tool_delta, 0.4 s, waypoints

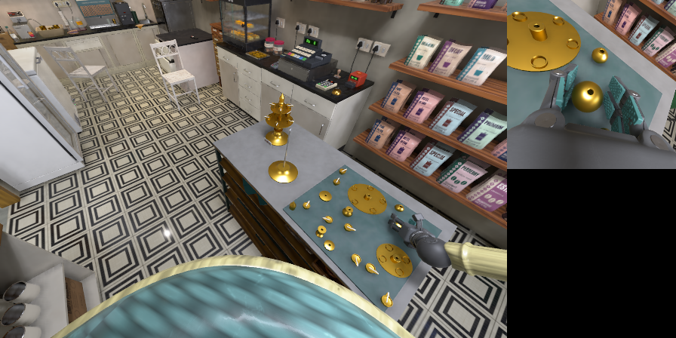R 625 748 371, 30 62 73, 93 0 -38, 56. Base. Camera 1647, 0 74 67, 100 0 0

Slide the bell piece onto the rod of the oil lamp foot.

R526483484500500499490 B500500500
